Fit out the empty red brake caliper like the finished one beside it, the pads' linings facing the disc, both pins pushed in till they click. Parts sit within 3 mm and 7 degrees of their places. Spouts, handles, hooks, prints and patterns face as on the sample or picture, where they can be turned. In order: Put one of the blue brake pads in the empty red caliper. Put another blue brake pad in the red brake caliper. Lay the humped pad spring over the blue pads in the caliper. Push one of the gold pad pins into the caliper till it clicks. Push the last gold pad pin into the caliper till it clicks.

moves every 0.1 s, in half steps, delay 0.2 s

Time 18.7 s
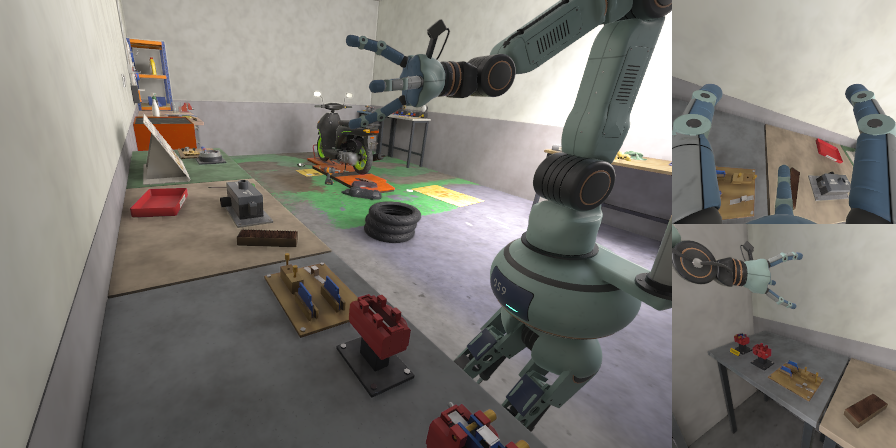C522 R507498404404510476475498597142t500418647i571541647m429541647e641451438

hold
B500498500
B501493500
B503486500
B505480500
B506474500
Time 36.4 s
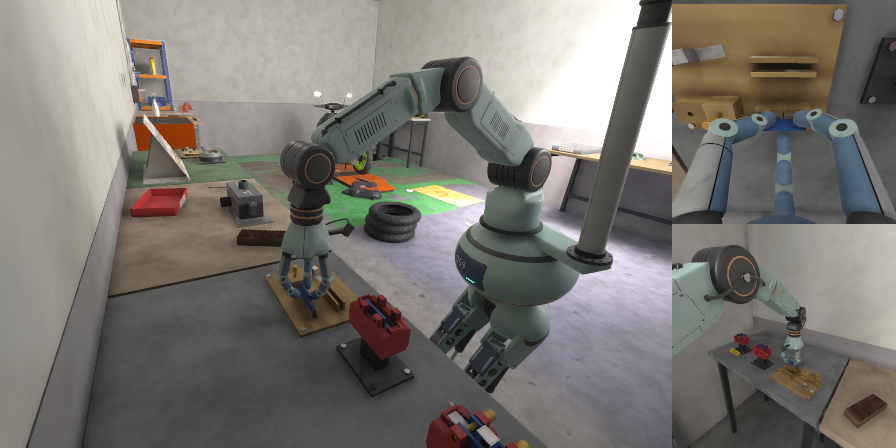C522 R485593385500600500498500400022t500481647i517510647m484509647e552497429

Rt500505500i496498500m505497500
Rt500505500i496498500m505497500
Rt500505500i496498500m505497500
Rt500506500i496497500m501499499
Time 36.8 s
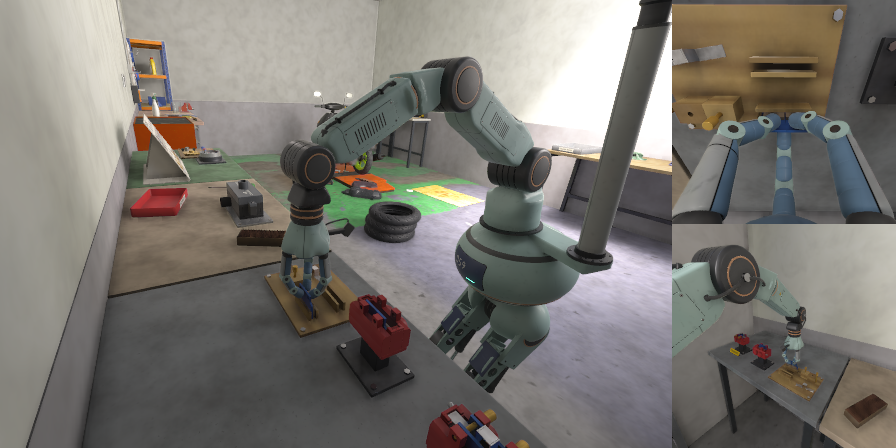C522 R485593385500600500498500400010t500487647i513507647m490506647e552497429

Rt500506500i498499500
Rt500506496i494497496m510494494
Rt500515490i483491488m522487486
Rt500522484i474485479m531482476
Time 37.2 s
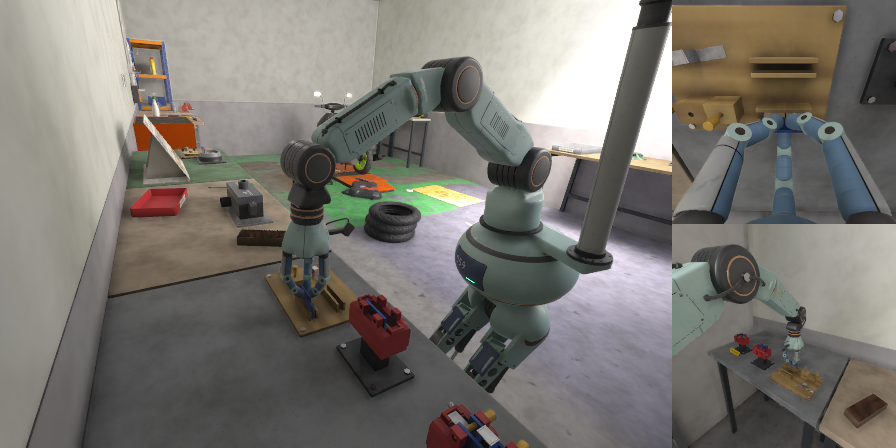C522 R485592385500600500498500400005t500491648i510505647m490506648e552497429

R500490500t500524484i474486478m532481473
R500474500t500523484
R500456498500510500500
R502446498500530498500
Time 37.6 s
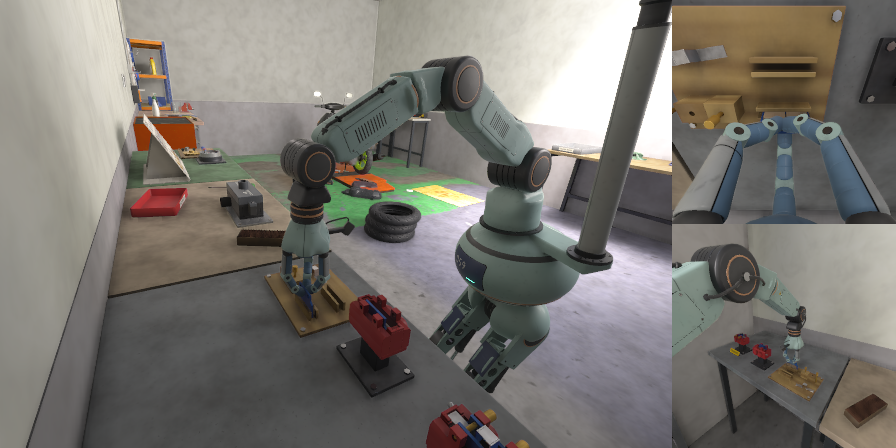C522 R485591385499600500498500400000t500493646i506501643m492506647e552496429

R506446496500550498500
R508450492502564500500i475489480
R514456488502572500500m529480474
R517460483500576500500
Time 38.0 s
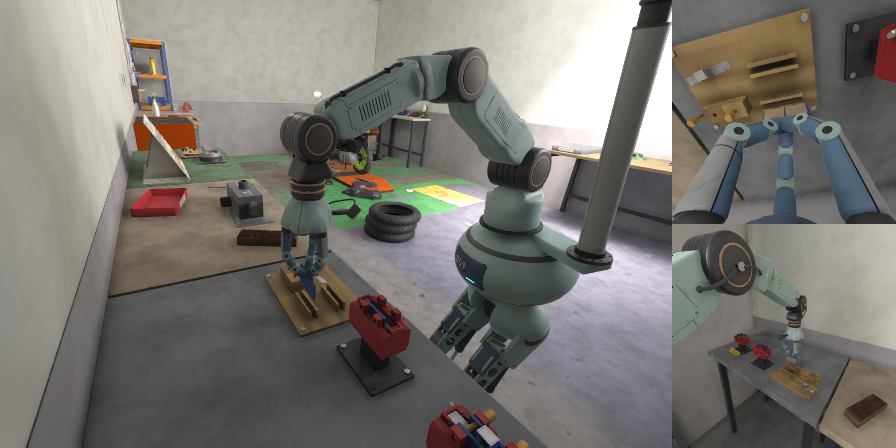C522 R486580384500600500471500404000t500493646i507500643m494506646e555493430

R519466481500576500500
R521470479502576500500
R523472477502576500500
R521476477500574500500
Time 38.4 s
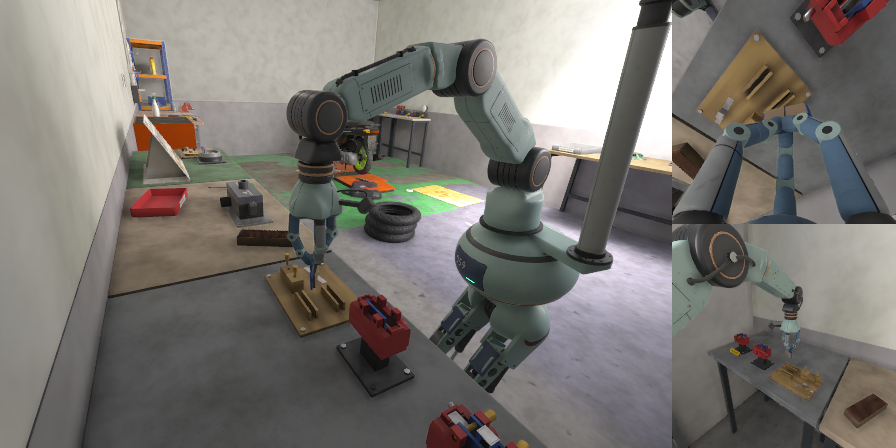C522 R490572381500600500424500435000t500493646i507500643m494506646e558489430

R523478477500574500500
R523478477500574500500
R525480477500574500500
R527484475502576500500
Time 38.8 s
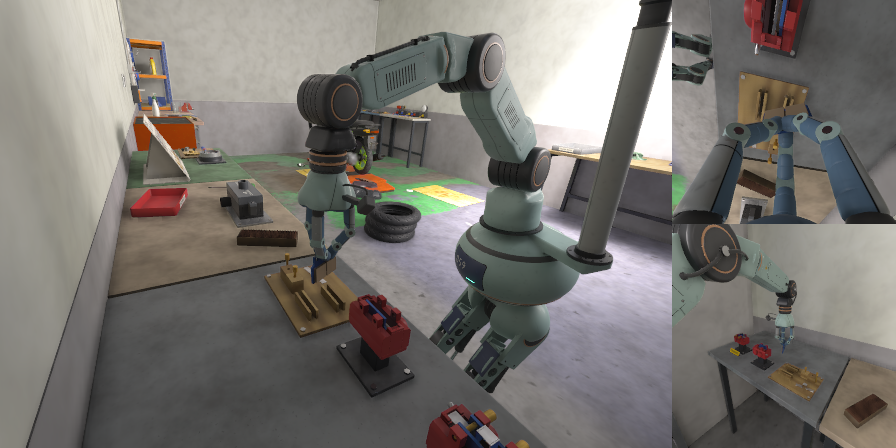C522 R495566376501600501401501486000t500493646i507500643m494506646e561487428

R527488475502576500500
R527490473500574500500
R529490473500574500500
R529492473500576500500
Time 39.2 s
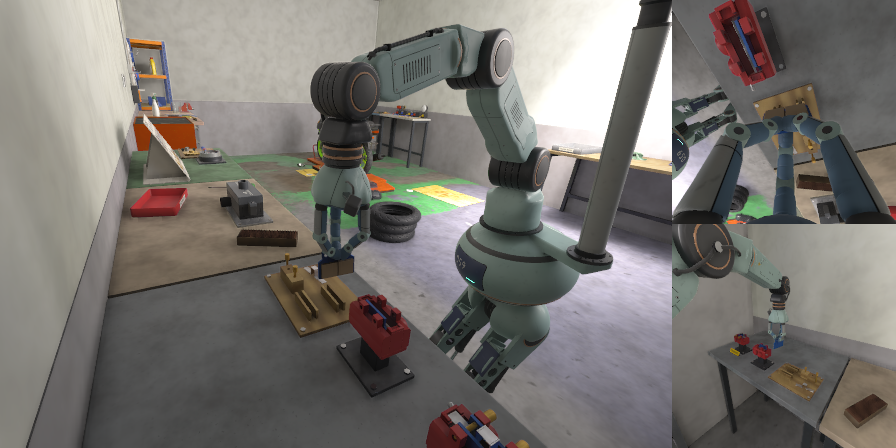C522 R501563370501600501409501542000t500493646i507500643m494506646e564485426

R531496471500576500500
R531500469500576500500
R533502467502574500500
R535504467502576500500
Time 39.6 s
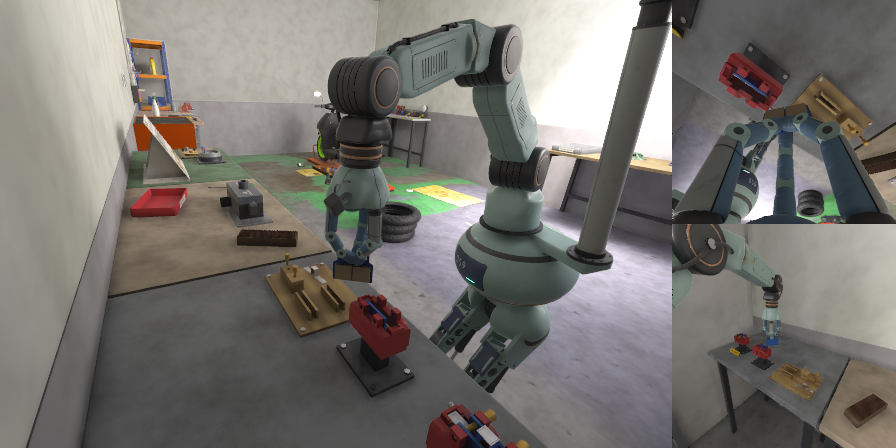C522 R507562365502600500441501580000t500493646i507500643m494506646e567484424

R537504467500566500500
R537504467500548500500
R529502473500526500500
R514502486500510500500t500520487i477491483m527481477
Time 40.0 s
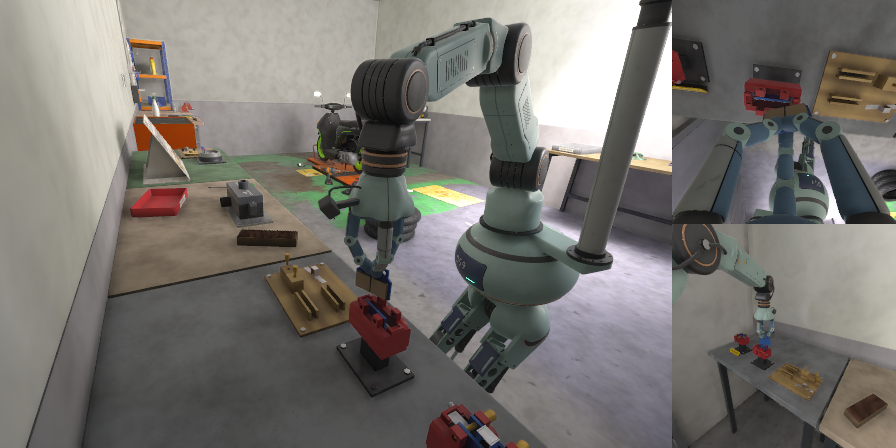C522 R515563357502600500494500600000t500493646i507500643m494506646e570483421

Rt500516490i482494488m522484483
hold
hold
R502500500502512500500i482493488
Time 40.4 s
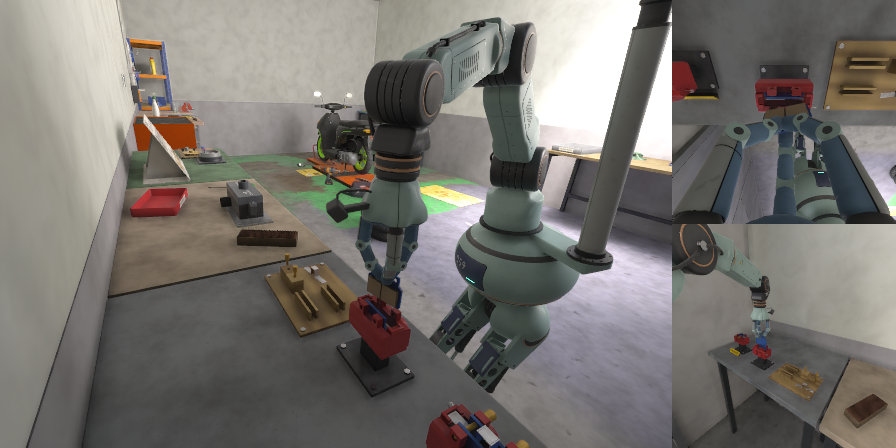C522 R518563354502600500502500600000t500493646i507500643m494506647e571483419

R504500498502524500500
R504502498502528500500
R502502500502526498500
R502500500502514498500
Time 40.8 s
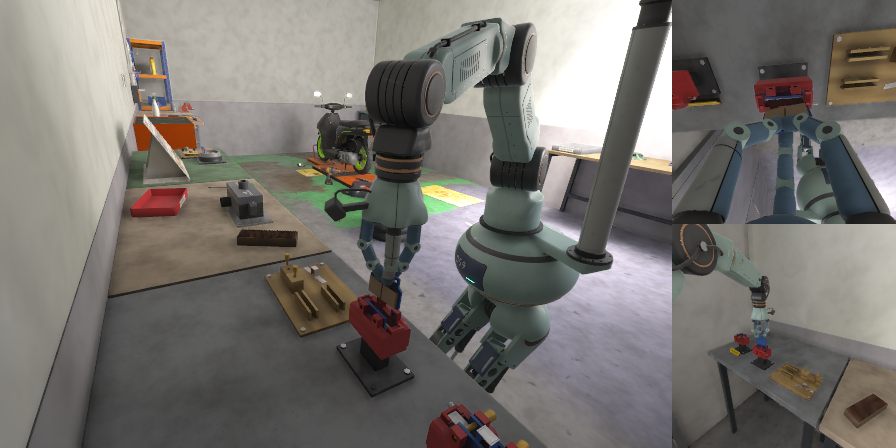C522 R518563354502600501514499599000t500492646i507500644m493506647e572484419

R500500500502504500500
hold
hold
R500506498
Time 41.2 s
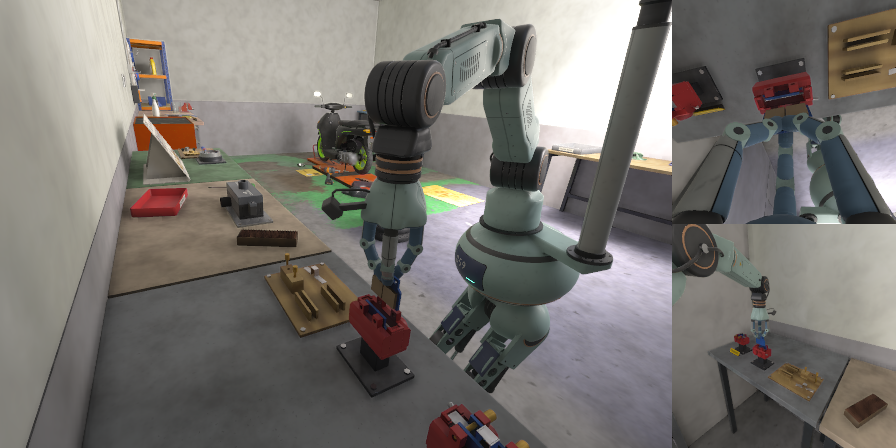C522 R519563354503600502523498597000t500492646i507500644m494506647e571484419

R502512498
R502516498
R500518500
R502524500
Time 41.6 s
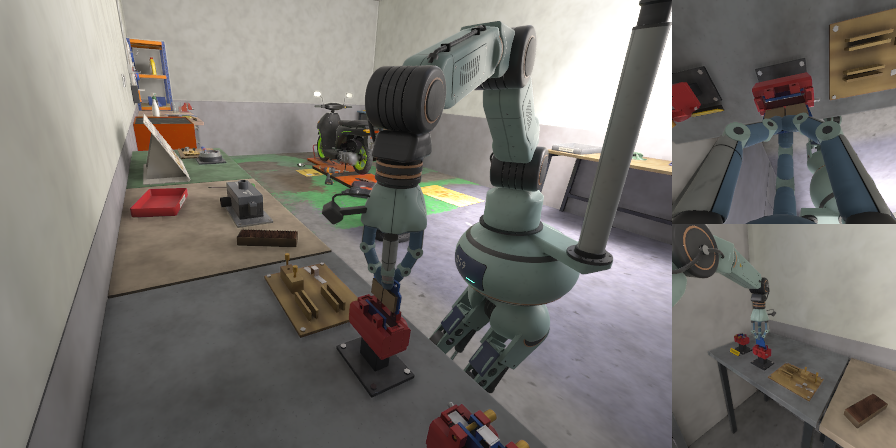C522 R519565354503600502522497597000t500492646i507500644m493506647e571485418

R502528502
R502528502
R500526500
R500524498
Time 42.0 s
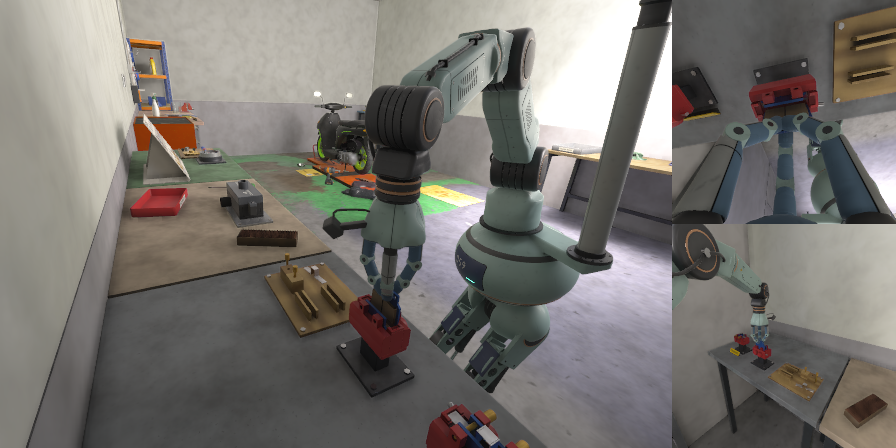C522 R519571354503600502522497597000t500492646i507500644m493506647e571486418

R498524500
R498522500
R500518500
R500510500
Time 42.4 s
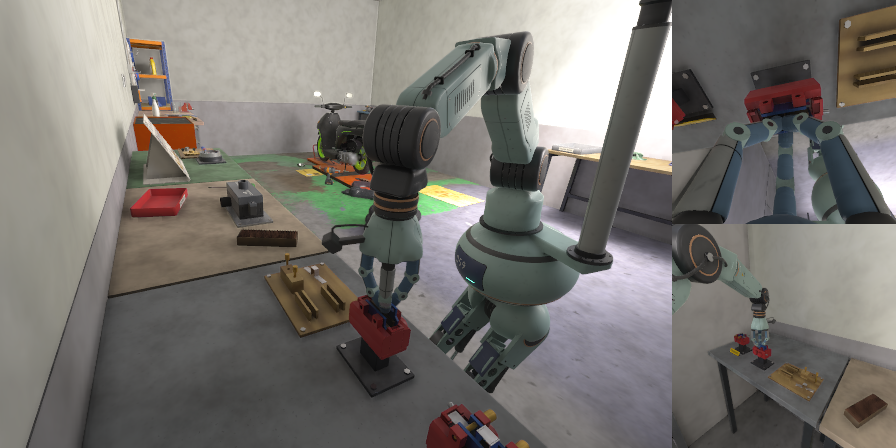C522 R519575354503600502522497597000t500492646i507500644m493506647e570487417

R500506500
hold
Rt500517489i481493486m523483481
Rt500520487i478491484m526482478
Rt500522485i476490481m528481475
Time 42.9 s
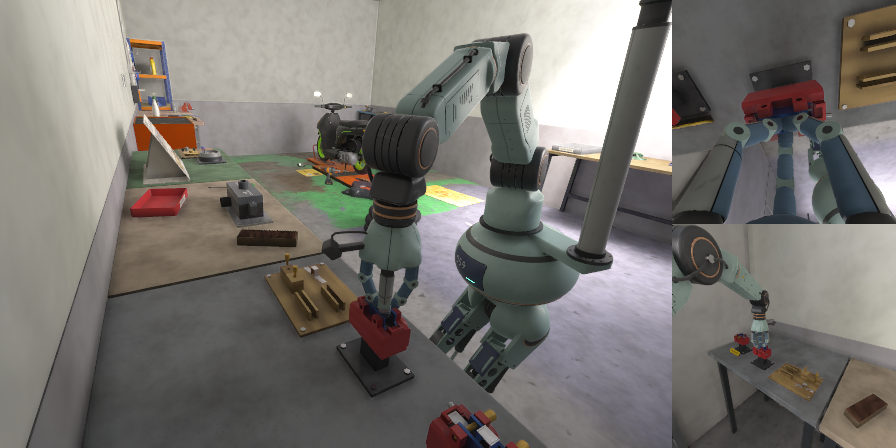C522 R519578354503600502522498597000t500492646i507500644m494506647e569488416

Rt500518489i480492486m523484482
Rt500506497i493497496m509494495
Rt500499500i501501500m499500500
Rt500497500i503502500m497502500
Rt500495500i503502500m496502500
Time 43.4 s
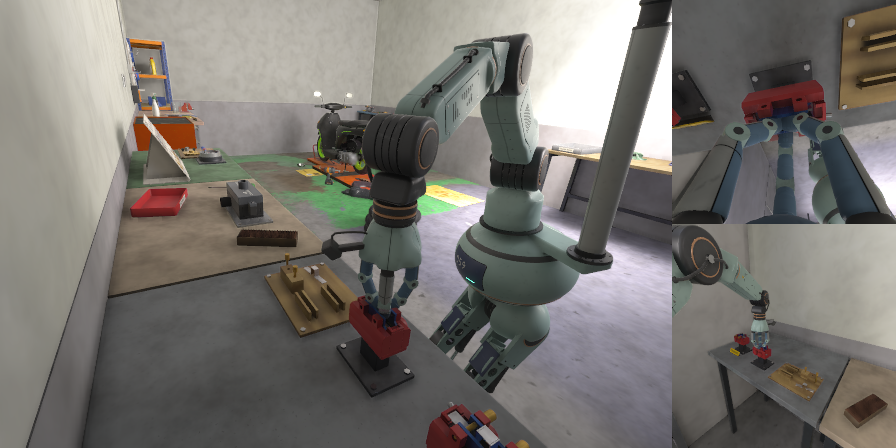C522 R519578354503600502523498597000t500492646i507500643m494506647e569488416

hold
hold
Rt500495501m497502500
Rt500494502m497502501
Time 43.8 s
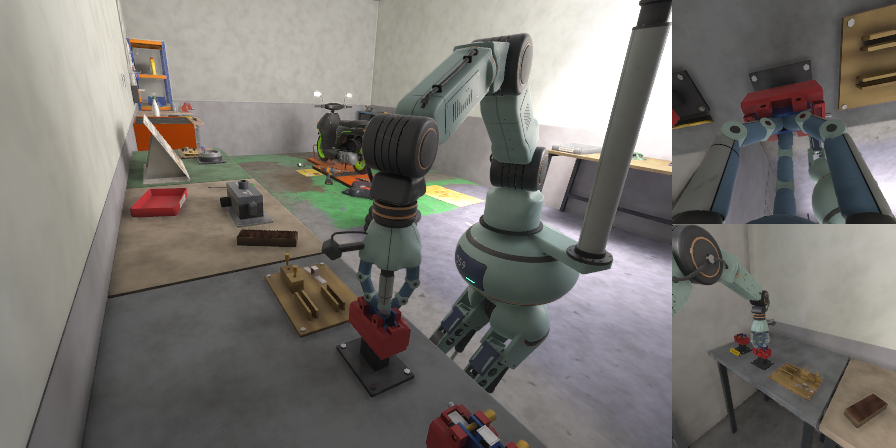C522 R519578354503600502522498597005t500490645i510501643m491507646e569488416

Rm497502501
Rt500493502i500502500
hold
R500498498t500492503
R500486498
R498472500t500492503
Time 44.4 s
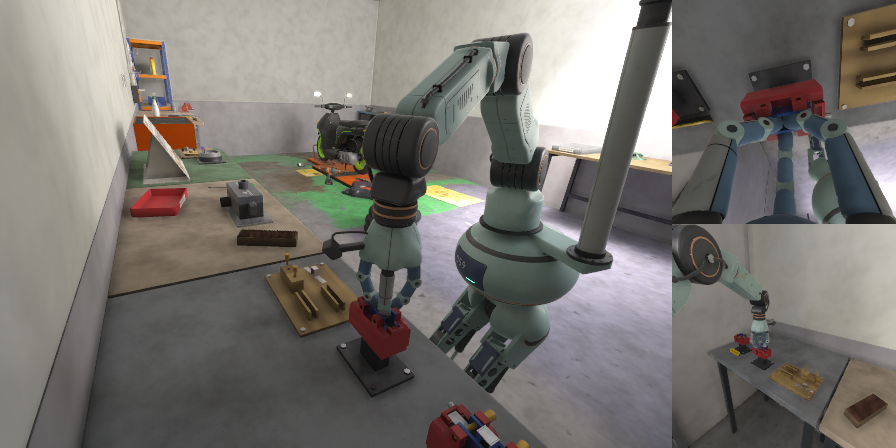C522 R519578354503600502522498597008t500489644i511501643m489509646e569488416

R491454516500496500500t500494502i498502500m501500500
R481448537500490502500t500498501i499500500m500499500
R472466563500474506500t500503500i500501501
R463488583500456512500t500504499i502502502m499499500
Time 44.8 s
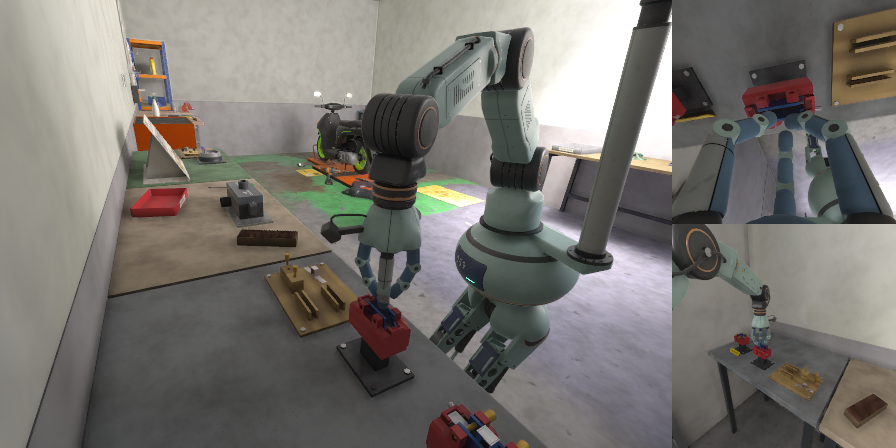C522 R518571356502600502520498598014t500481647i511503644m488509647e570486418

R459502591501446516500i502503502
R457510595501440516500i502503502
R459520593499438516500
R459526593499436518500
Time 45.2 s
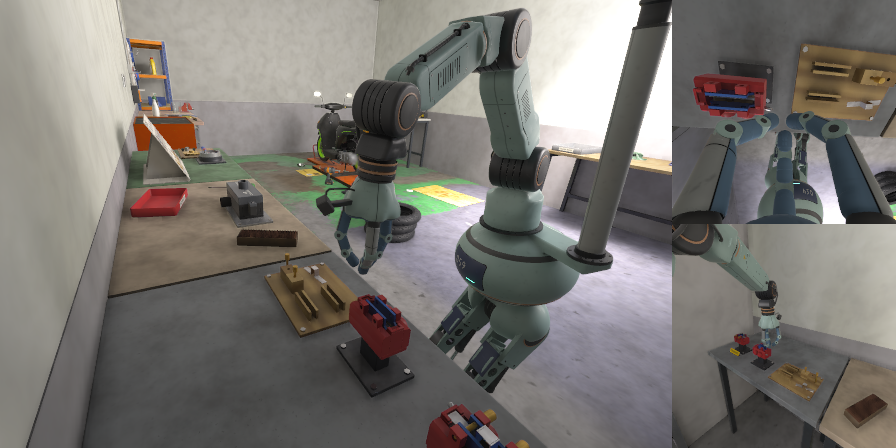C522 R509569374492600501487498599013t500485647i512505645m487508647e572477429

R461530589501436520500i501501500m499499500
R461532589501436518500
R459532589499438516500
R457534589499438518500
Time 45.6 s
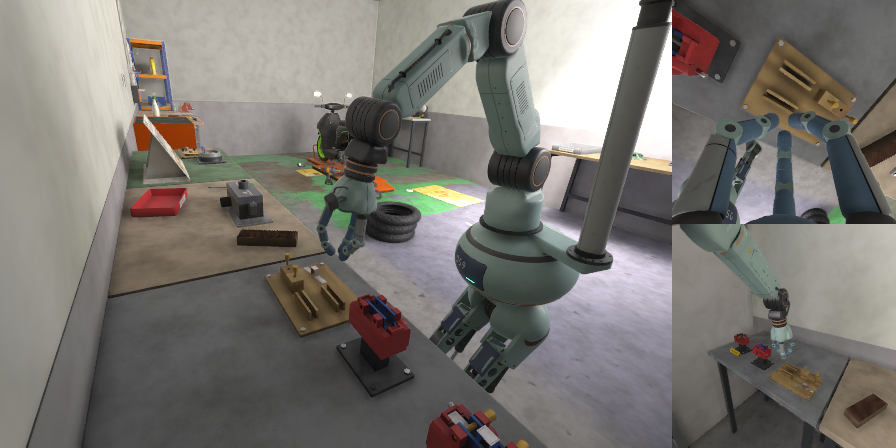C522 R500574394480598493442494582014t500485646i513507646m487508647e573470441

R461538587501442516500
R465544581500450514500
R474554555500470510500
R485558531500486504500
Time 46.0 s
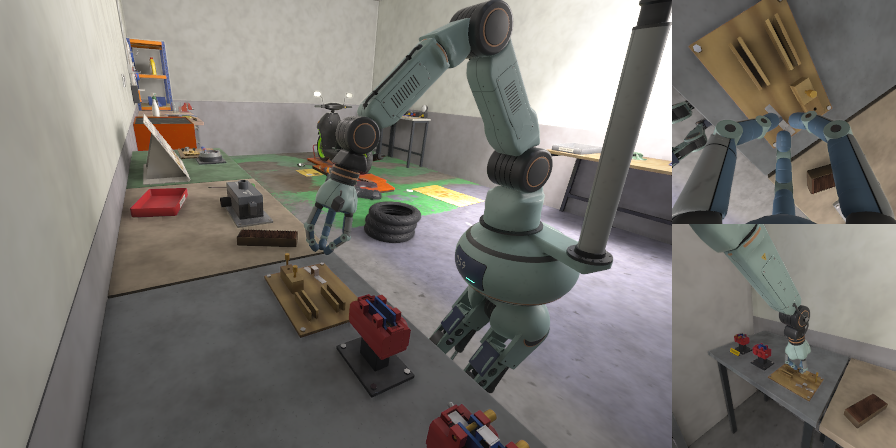C522 R491582413474595482414486550015t500485646i513507646m486507647e570469450

R494538510
hold
R502500500
hold
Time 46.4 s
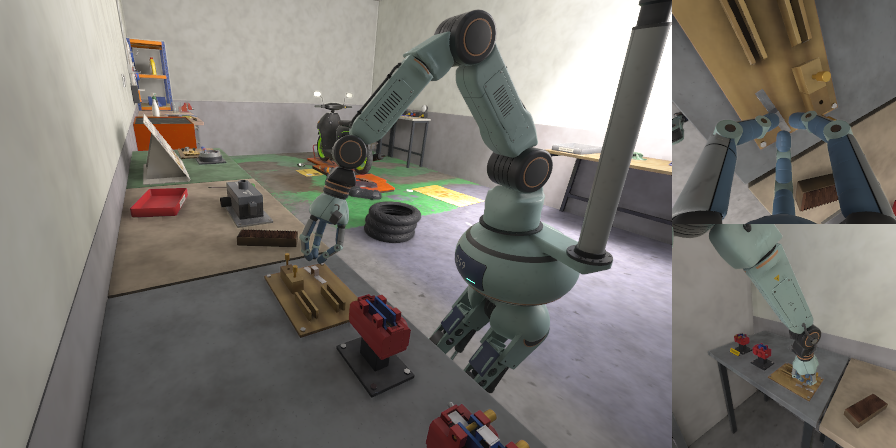C522 R487592419473594479410483541015t500485646i513507646m486507647e564473453

Rt500494500i505503500m495503500
R498504498t500489500i509506500m491506500
R498510498m492505500
R498514498
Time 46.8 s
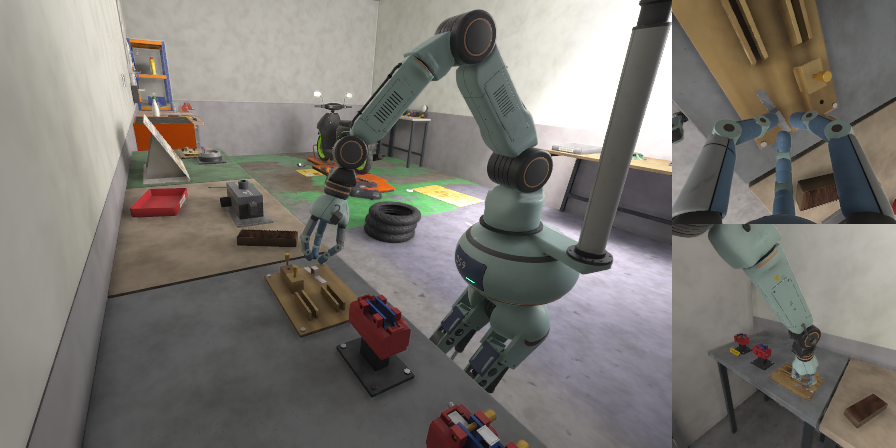C522 R487592419473594479410483541020t500482646i515509646m484509647e564473453

R496518496
R496518496
R496516498
R498512498
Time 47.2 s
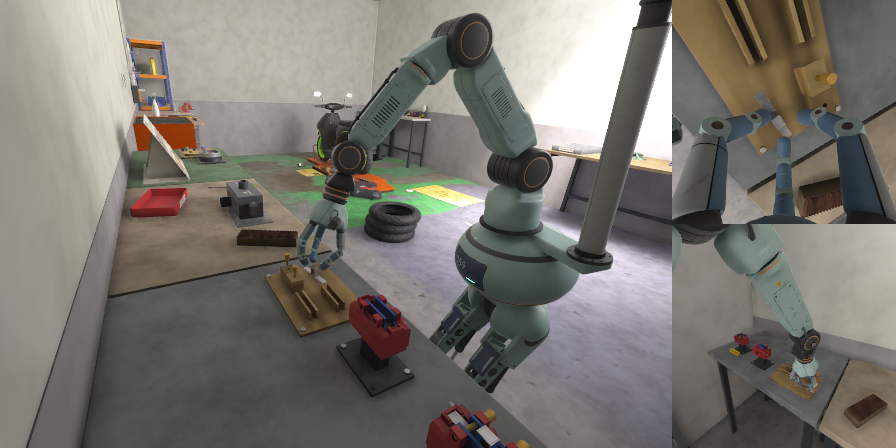C522 R487595419473594479410483541035t500474646i522513646m478513647e562475452

R498510498
R498510498
R498510498
R498506498
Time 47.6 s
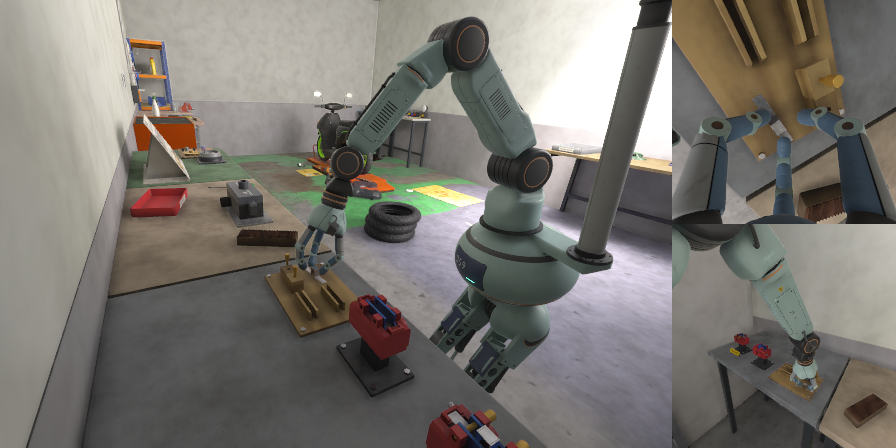C522 R486598418473594479410483541036t500474646i522513646m478513647e560476451

hold
hold
Rt500509500m507496500
hold
hold
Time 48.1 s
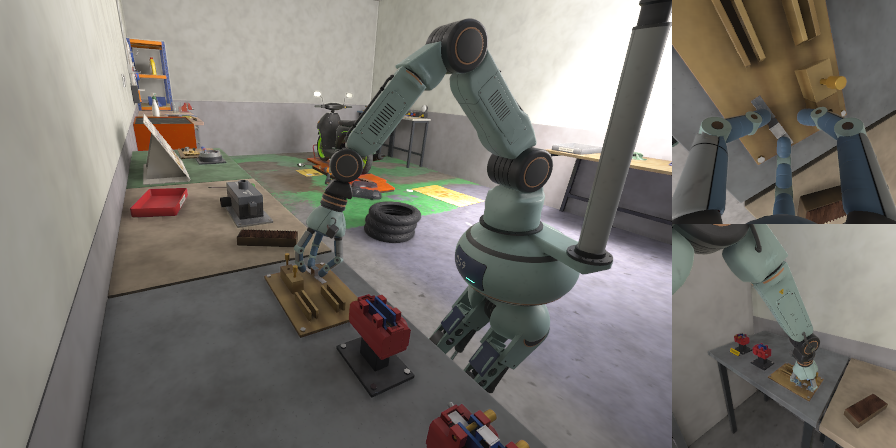C522 R486599418473594479410483541036t500474646i522513646m478513647e559477451

hold
hold
Rm503498499
Rt500501500m504497498
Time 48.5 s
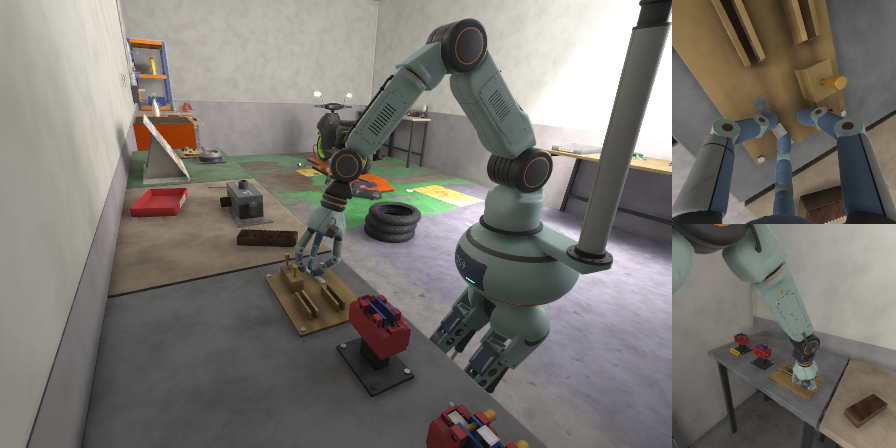C522 R486599418473594479410483541026t500482647i522513646m484509647e559477451

Rt500502500m504497498
Rm504497498
Rt500503499
hold
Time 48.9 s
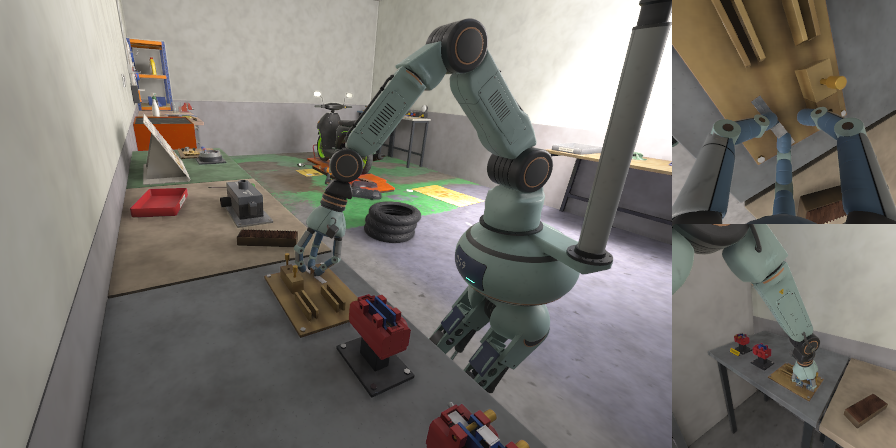C522 R486599418473594479410483541024t500483647i522513646m485509647e559477451

hold
R500482500
R500460500
R502436498
R504422490502502498500
R513418470504504494500
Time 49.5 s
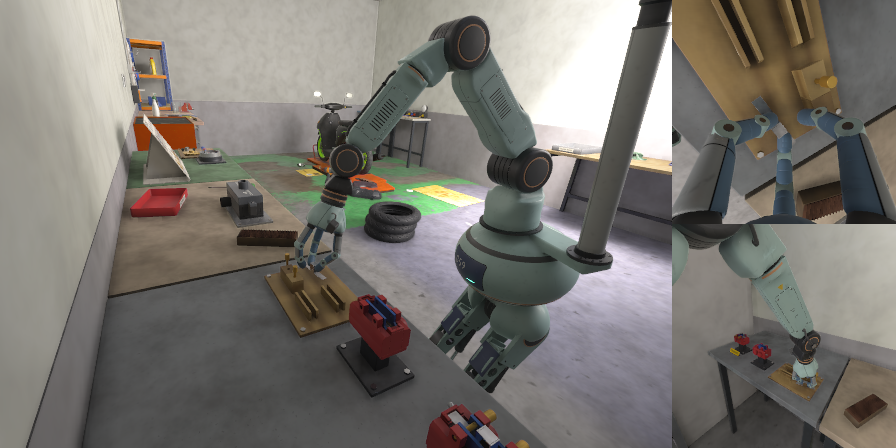C522 R486595418473594479410483541024t500483647i522513646m486509646e561475451

R522426445504504492500
R532448423504506492500
R537468411504506490500
R539476405506506490500
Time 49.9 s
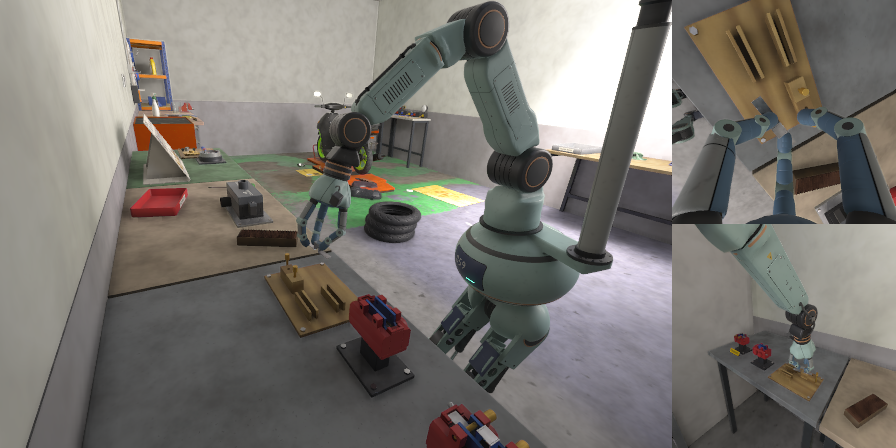C522 R489578411475595481411485543024t500483647i522513646m486509646e570469451

R541480405506506490500
R541482405504506490500
R541484403502506490500
R541488405504506490500
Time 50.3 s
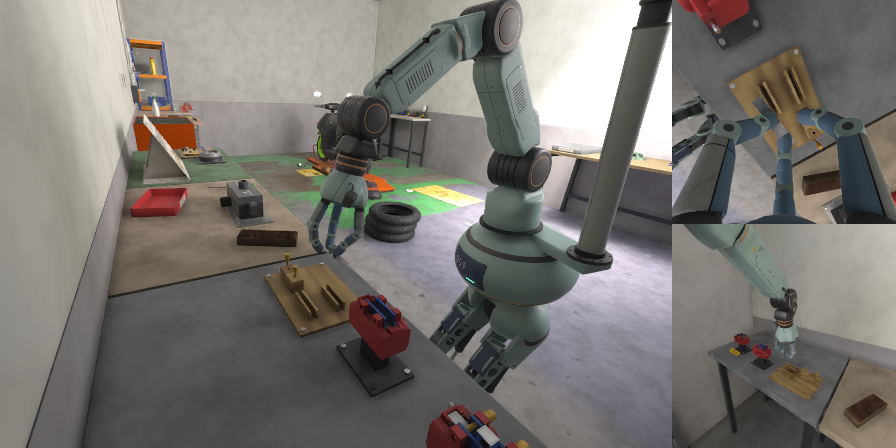C522 R498572391482597486412490546024t500483647i522513646m486509646e573470443

R541494405504506490500
R541500403502506490500
R539506409502506492500
R533506421
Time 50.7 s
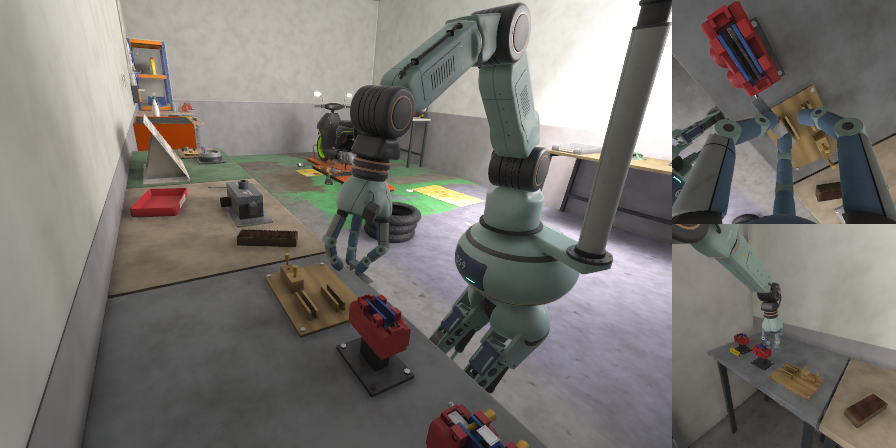C522 R507569370488599490414495550024t500483647i522513646m486509646e573474432

R526506441500500498500
R513504470
hold
hold
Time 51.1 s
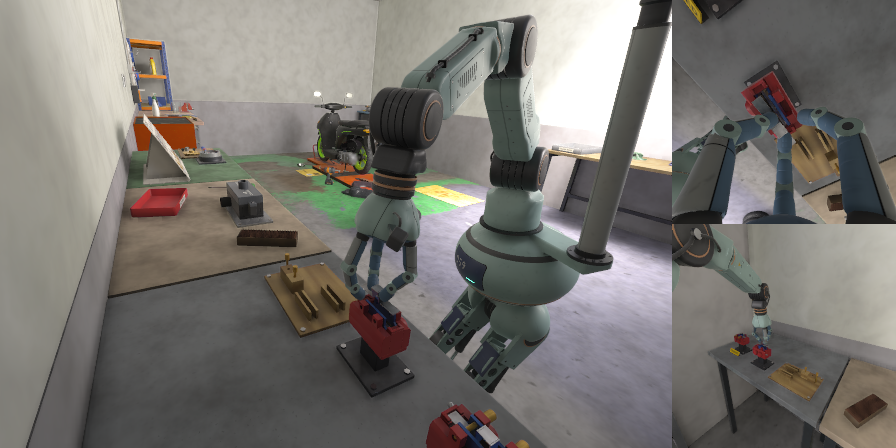C522 R515570353492599492415497553024t500483647i522513646m486509646e573481422

hold
R498502502502506500500
R496504502504510500500
R498506500
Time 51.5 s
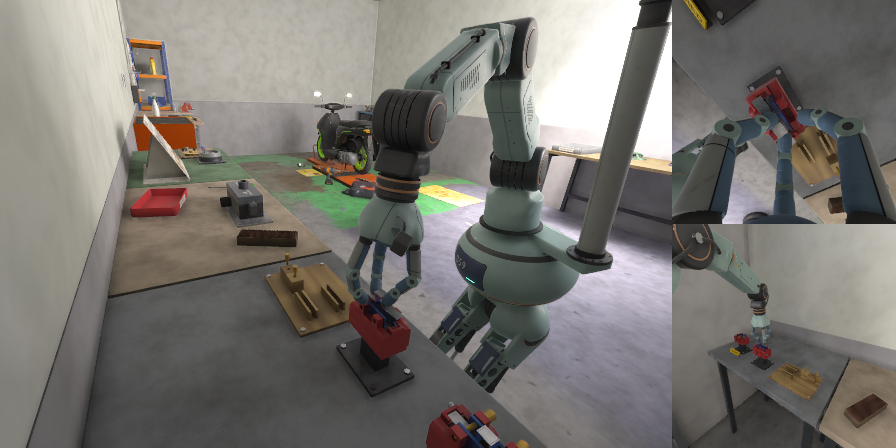C522 R515570352492599491415498552024t500483647i522513646m486509646e573481421

R500506500
R500506502
R500506502
R498508500
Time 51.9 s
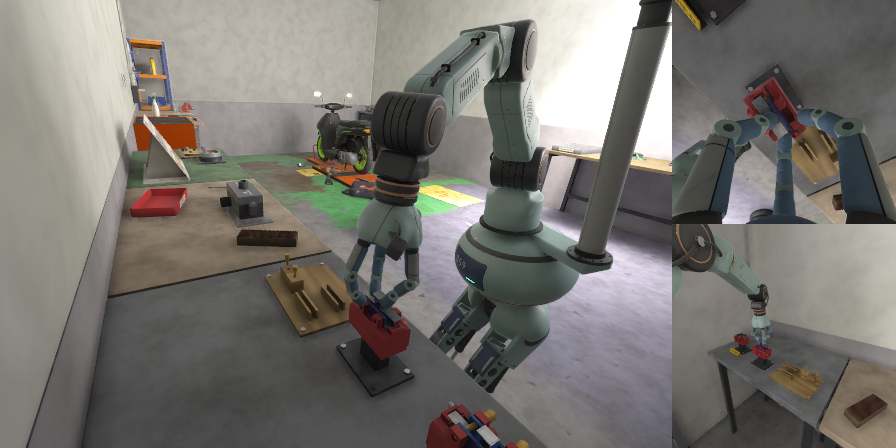C522 R515572353492599494417497556024t500483647i522513646m486509646e572482420

R498506498500500502500
R500504500492500510500
R506504504485500521500
R510502508481502527500
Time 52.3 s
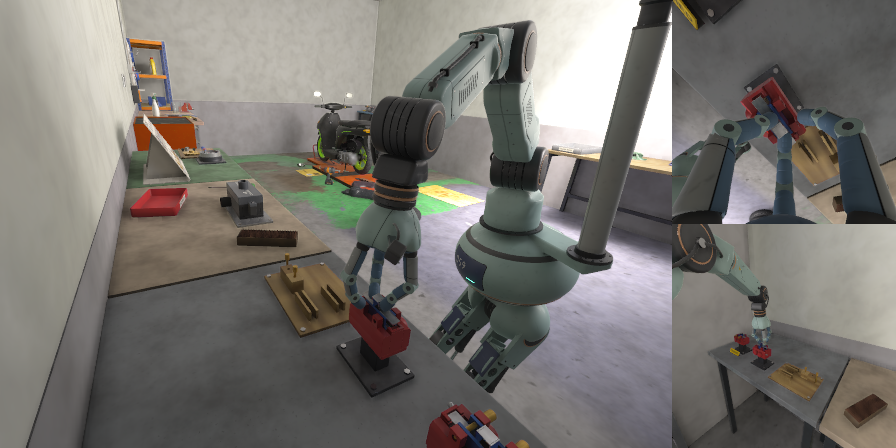C522 R515573353492599494417497556024t500483647i522513646m486509646e572483420

R510500506481502525500
R506500502488500514500
hold
hold
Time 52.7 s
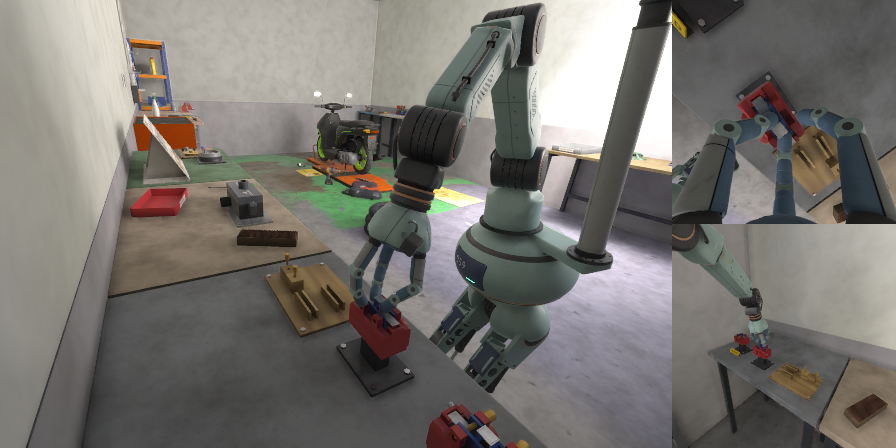C522 R516573353475595481419490558024t500483647i522513646m486509646e578474426

hold
R500500500500500502500
R502502498
R502502498500500502500
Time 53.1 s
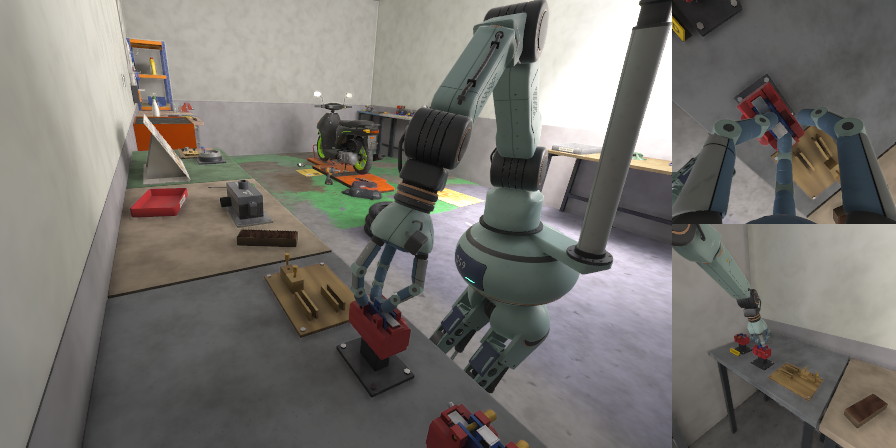C522 R516574353473594480419489558024t500483647i522513646m486509646e579473427

R500504500
R498504502
R498502504
R498502502502500502500
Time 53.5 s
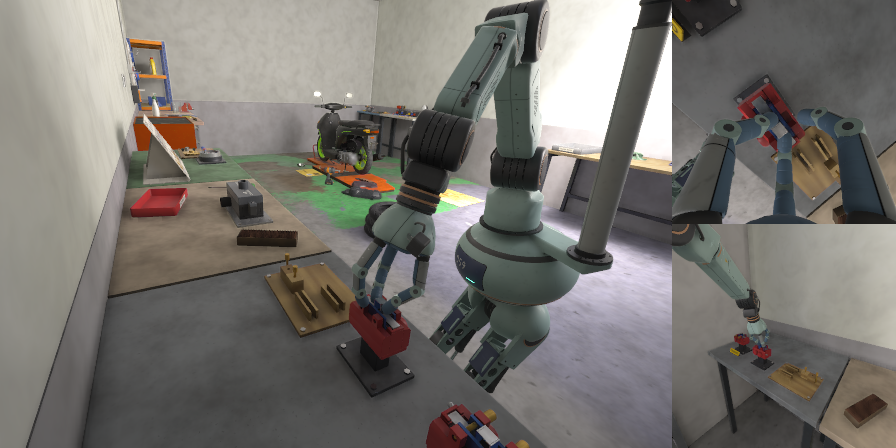C522 R516574353472594480419488558024t500483647i522513646m486509646e579473427

R500502500504500502500
R500502498504500502500
R500502498
hold
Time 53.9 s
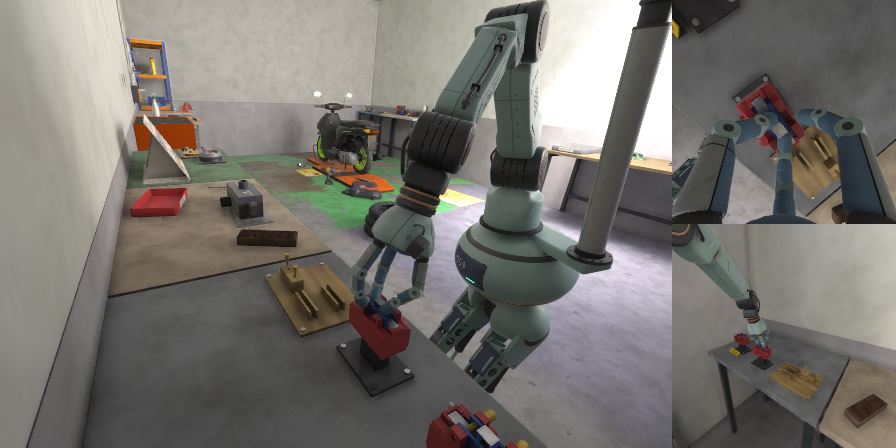C522 R516575353471594481419487557024t500483647i522513646m486509646e579474426

hold
Rt500491500m492504500
Rt500489499m493504499
Rt500491498m493504499
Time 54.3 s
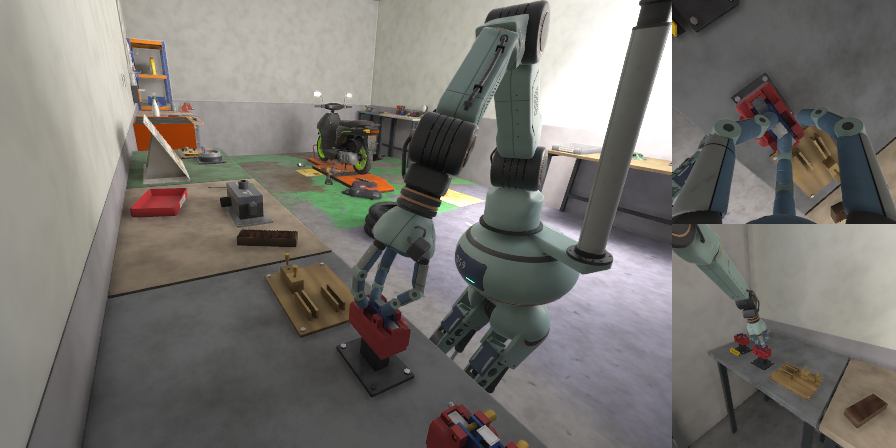C522 R516575353470594482419486557024t500483647i522513646m486509646e579474426

Rt500489499m492504499
Rt500490501m490505501
Rt500493504m490504503
R504502502502500500500t500500505m494501504
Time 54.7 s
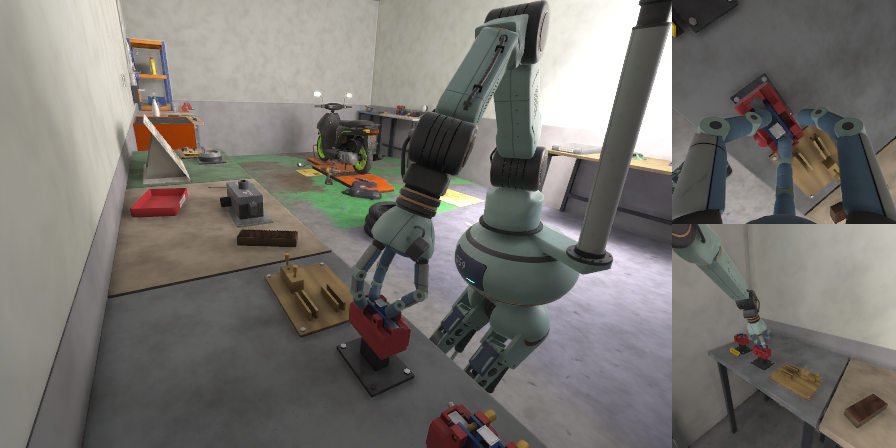C522 R515575353470594482419486558033t500475645i522513646m481512645e579474426

Rt500502504m499496503
Rt500501502m503492502
R502508502
hold
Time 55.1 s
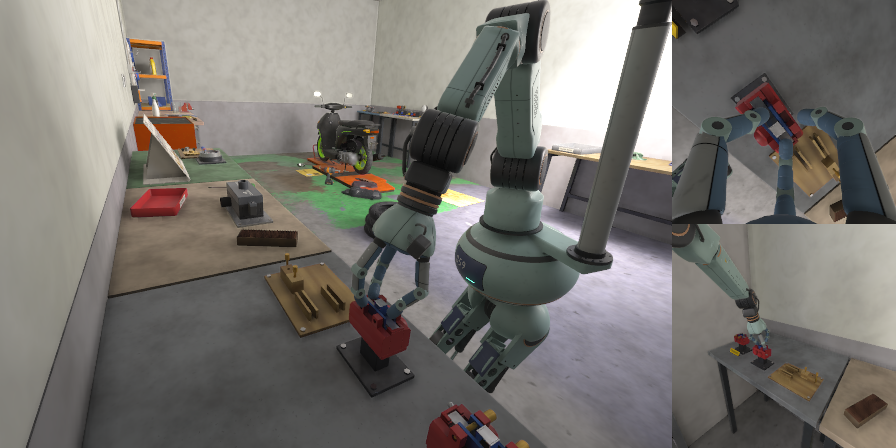C522 R516574353470594482419485558038t500473648i522513646m477516647e579474426

Rm499501499
R502504502m496504498
R502494502m495506499
R502480502m496504499
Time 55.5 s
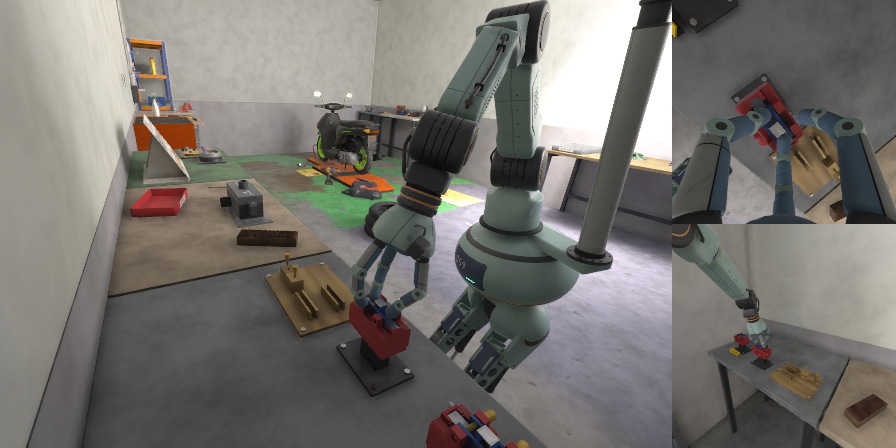C522 R515574353470594482420485558033t500474648i522513646m482511647e579474426

R502464502m499500500
R500460500m501498500
R500474498m501497501
R500492498
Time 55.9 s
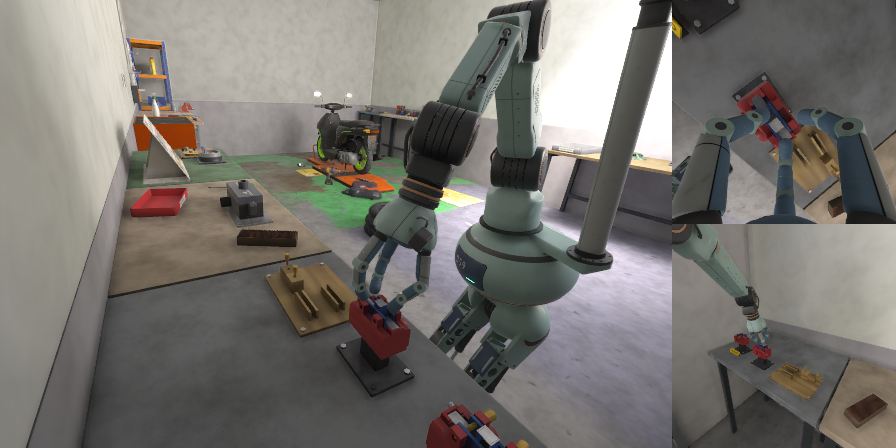C522 R516570353470594482419485557038t500473649i522513646m477515646e580472427

hold
hold
R481500527502500496500t500507498i497498501m504498500
R462500551504498492500
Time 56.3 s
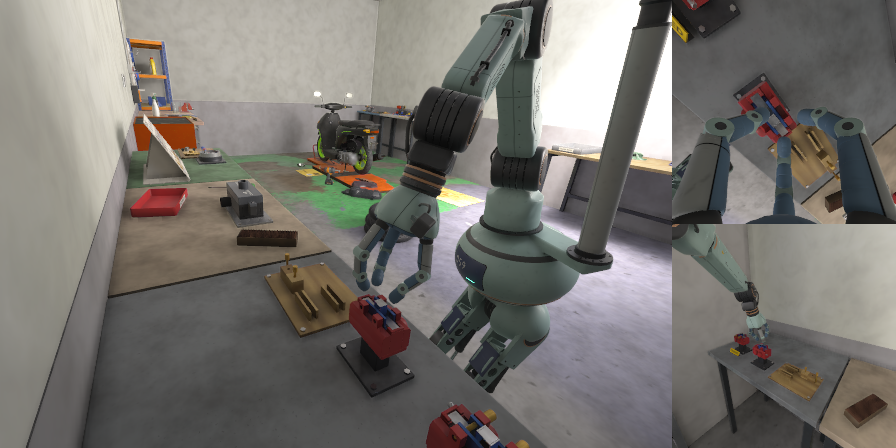C522 R516567353470594482419485557036t500472649i522513646m478513647e581472428

R446500570506498490500t500505498i496497500m503498500
R442500574508498488500
R442504576510498486500
R442510578510498486500
